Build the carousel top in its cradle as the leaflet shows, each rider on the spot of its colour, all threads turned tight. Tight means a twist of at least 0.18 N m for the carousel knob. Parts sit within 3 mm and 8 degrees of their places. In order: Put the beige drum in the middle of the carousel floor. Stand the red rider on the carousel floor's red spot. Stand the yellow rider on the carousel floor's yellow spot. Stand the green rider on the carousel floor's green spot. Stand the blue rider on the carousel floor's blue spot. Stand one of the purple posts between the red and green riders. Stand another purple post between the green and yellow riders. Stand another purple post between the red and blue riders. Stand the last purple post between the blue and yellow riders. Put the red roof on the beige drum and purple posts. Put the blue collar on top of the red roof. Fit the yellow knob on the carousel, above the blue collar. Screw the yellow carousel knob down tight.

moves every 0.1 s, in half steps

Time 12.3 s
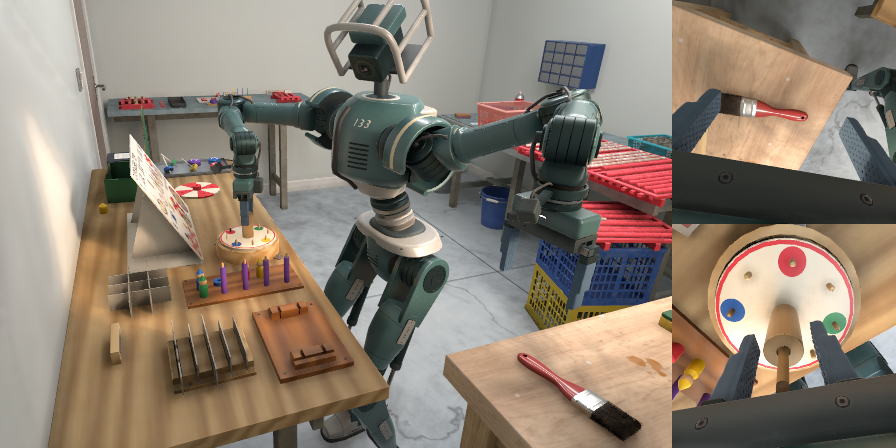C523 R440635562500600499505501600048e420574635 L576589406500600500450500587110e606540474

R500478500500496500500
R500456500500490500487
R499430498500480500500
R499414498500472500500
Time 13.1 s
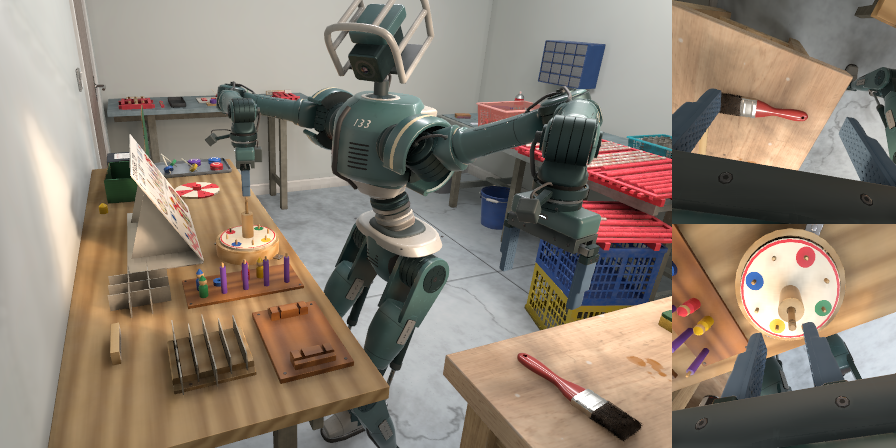C523 R442612559500600499479501598035e420564631 L576589406500600500450500587110e606540474

R516506422501470502500
R515524413500466500500
R513544412500464500500
R509556418500464500500
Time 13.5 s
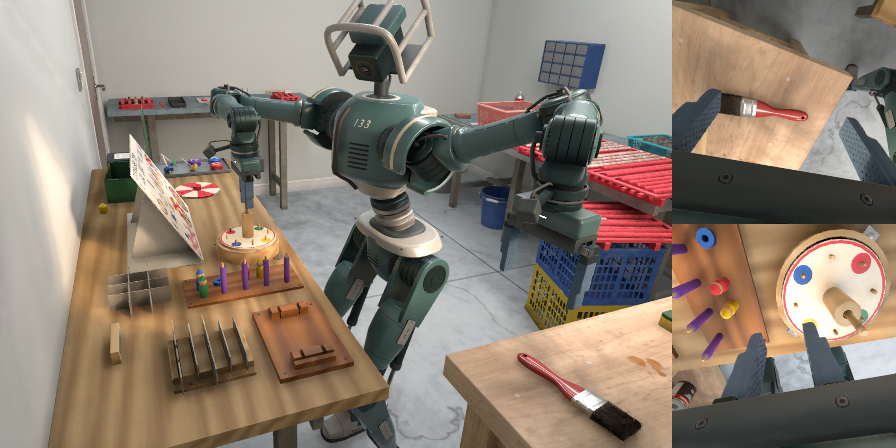C523 R445616542500600500457500590035e420565612 L576589406500600500450500587110e606540474

R505564423500464500500
R502566427498464501500
R501568429498464501500
R501566434500466500500
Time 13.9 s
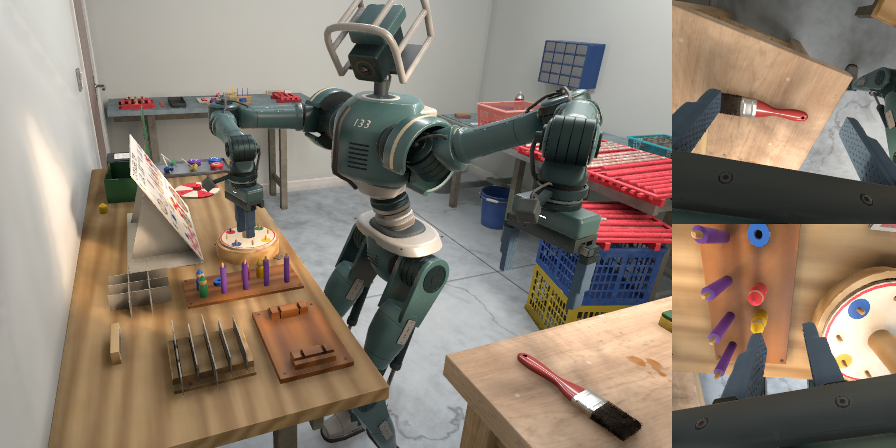C523 R445630526500600500435500576035e422573597 L576589406500600500450500587110e606540474

R501554450500474500500
R501540468498482501500
R499520485498490501500
hold
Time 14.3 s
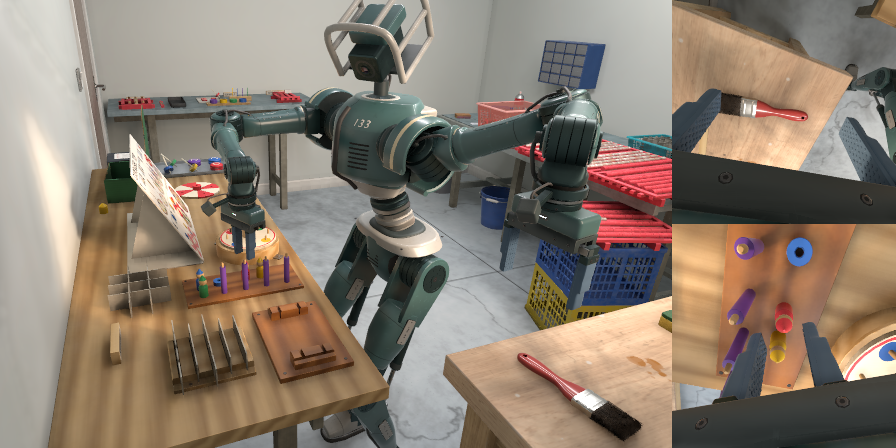C523 R446639518500600500424500565035e425577590 L576589406500600500450500587110e606540474

R500500500
hold
R500502500
R500516500500502500500
R499532503
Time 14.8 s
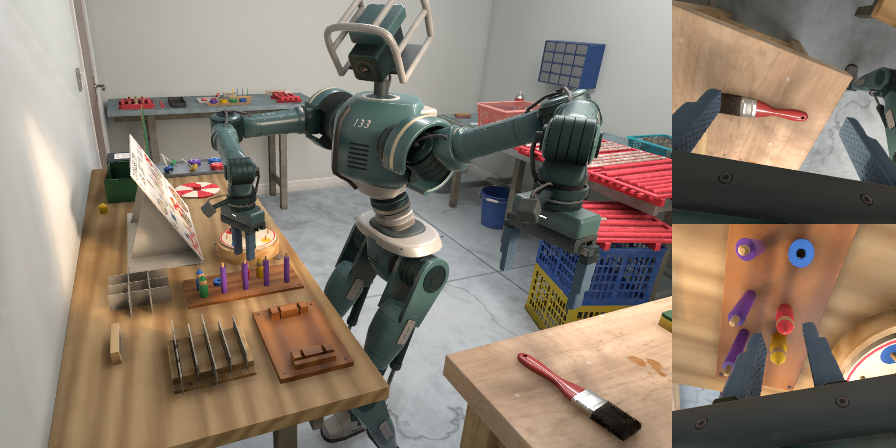C523 R446640518500600500425500566035e425578590 L576589406500600500450500587110e606540474

R499548503
R500554500
R502548499
R500536500498500501465
